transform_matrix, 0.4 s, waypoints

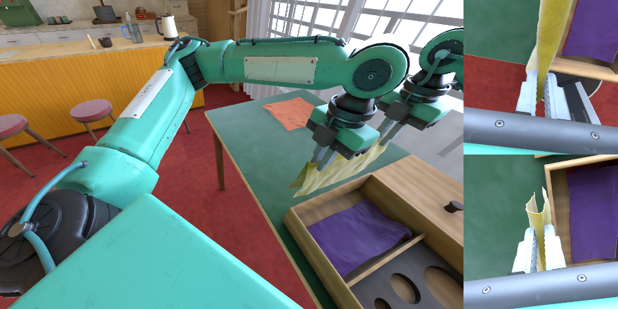R 630 -100 239, 1 -1 -100, -54 -84 0, 10. L 451 18 240, 0 0 -100, -54 -84 0, 10. Base. Camera 123 44 534, 58 39 -72, 55 -83 0
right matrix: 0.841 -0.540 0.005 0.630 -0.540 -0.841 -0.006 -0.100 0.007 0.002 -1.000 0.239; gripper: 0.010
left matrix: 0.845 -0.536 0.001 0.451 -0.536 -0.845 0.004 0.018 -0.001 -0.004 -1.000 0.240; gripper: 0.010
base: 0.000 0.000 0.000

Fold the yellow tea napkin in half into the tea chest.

right matrix: 0.844 -0.537 0.001 0.625 -0.537 -0.844 0.000 -0.109 0.001 0.000 -1.000 0.239; gripper: 0.005
left matrix: 0.841 -0.541 0.003 0.446 -0.541 -0.841 -0.001 0.009 0.003 -0.001 -1.000 0.240; gripper: 0.005
